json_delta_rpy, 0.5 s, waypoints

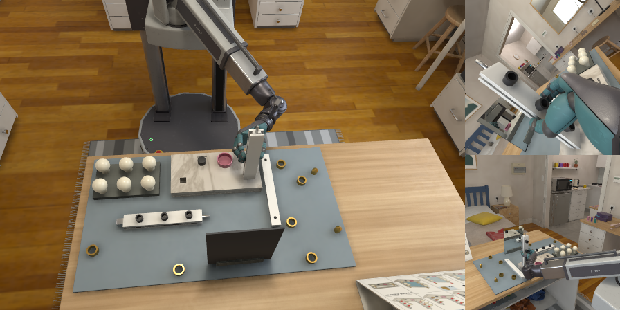R 669 253 157, 100 5 -3, 5 -100 3, 39, tips 15 17 122, 21 71 123, 4 70 123, -13 71 120, -28 76 108. Base. Camera 1218 138 973, -56 6 -83, 4 100 5

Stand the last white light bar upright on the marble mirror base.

{"arm": {"position": {"x": -13.1, "y": -0.8, "z": 0.4}, "grip": 0.61, "thumb": {"thumb_x": -0.1, "thumb_y": -6.2, "thumb_z": -0.7}, "index": {"index_x": 0.0, "index_y": 13.6, "index_z": 0.0}, "middle": {"middle_x": 0.0, "middle_y": 13.6, "middle_z": 0.1}, "ring": {"ring_x": 0.0, "ring_y": 13.5, "ring_z": 0.0}, "little": {"little_x": 0.0, "little_y": 11.9, "little_z": -2.5}}}
